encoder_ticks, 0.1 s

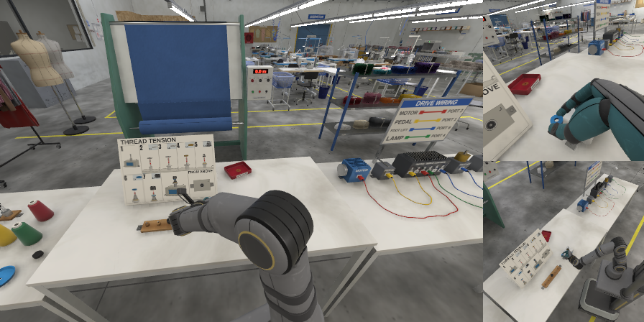R joints -11 13 18 120 100 -60 8, 518 56 119, 77 1 -64, 1 -100 -1, 6, tips 12 27 104, 13 52 105, 5 38 54. Torso joints 525. Base. Camera 22 127 636, 77 -30 -57, -37 -93 0
1926,2200,2253,3410,3188,1369,2138,6,12,27,104,13,52,105,5,38,54,525,0,0,2048

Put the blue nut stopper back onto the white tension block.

1990,2104,2210,3493,3170,1457,2096,0,14,35,102,14,46,103,5,37,55,525,0,0,2048
